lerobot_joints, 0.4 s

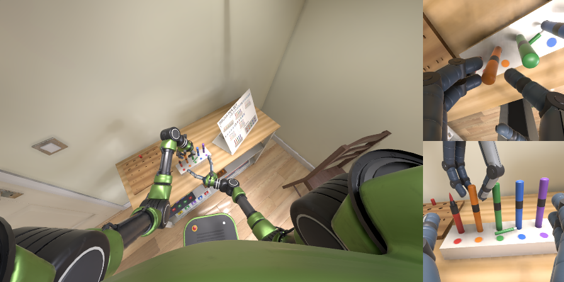R joints -17 -16 80 110 -56 -33, 457 9 132, 89 46 0, 46 -89 0, 126, tips 0 -75 145, 12 74 147, -12 74 147. L joints -12 12 91 33 -98 100, 526 88 138, 3 13 -99, -13 -98 -13, 25, tips 0 22 145, 12 -21 146, -12 -21 146. Torso joints 747. Base. Camera 102 -11 939, 54 -8 -84, -15 -99 0
{"right_j1.pos": -16.8, "right_j2.pos": -16.4, "right_j3.pos": 80.0, "right_j4.pos": 110.0, "right_j5.pos": -55.6, "right_j6.pos": -32.8, "right_grip.pos": 100, "right_thumb_x.pos": 0.0, "right_thumb_y.pos": -74.9, "right_thumb_z.pos": 145.4, "right_index_x.pos": 11.5, "right_index_y.pos": 74.2, "right_index_z.pos": 146.6, "right_middle_x.pos": -11.5, "right_middle_y.pos": 73.8, "right_middle_z.pos": 146.7, "left_j1.pos": -11.6, "left_j2.pos": 12.0, "left_j3.pos": 90.8, "left_j4.pos": 32.7, "left_j5.pos": -98.2, "left_j6.pos": 100.0, "left_grip.pos": 20, "left_thumb_x.pos": 0.0, "left_thumb_y.pos": 21.5, "left_thumb_z.pos": 144.9, "left_index_x.pos": 11.5, "left_index_y.pos": -20.6, "left_index_z.pos": 146.2, "left_middle_x.pos": -11.5, "left_middle_y.pos": -20.8, "left_middle_z.pos": 146.4, "t1.pos": 747.1, "forward.pos": 0.0, "left.pos": 0.0, "turn_left.pos": 0.0}

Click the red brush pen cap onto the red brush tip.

{"right_j1.pos": -16.9, "right_j2.pos": -16.4, "right_j3.pos": 80.0, "right_j4.pos": 110.1, "right_j5.pos": -55.5, "right_j6.pos": -32.8, "right_grip.pos": 100, "right_thumb_x.pos": 0.0, "right_thumb_y.pos": -75.1, "right_thumb_z.pos": 145.3, "right_index_x.pos": 11.5, "right_index_y.pos": 74.2, "right_index_z.pos": 146.6, "right_middle_x.pos": -11.5, "right_middle_y.pos": 74.2, "right_middle_z.pos": 146.5, "left_j1.pos": -8.0, "left_j2.pos": 10.0, "left_j3.pos": 102.3, "left_j4.pos": 32.2, "left_j5.pos": -99.5, "left_j6.pos": 105.1, "left_grip.pos": 21, "left_thumb_x.pos": 0.0, "left_thumb_y.pos": 22.0, "left_thumb_z.pos": 144.8, "left_index_x.pos": 11.5, "left_index_y.pos": -21.0, "left_index_z.pos": 146.2, "left_middle_x.pos": -11.5, "left_middle_y.pos": -21.4, "left_middle_z.pos": 146.2, "t1.pos": 747.1, "forward.pos": -0.1, "left.pos": -0.2, "turn_left.pos": 0.0}
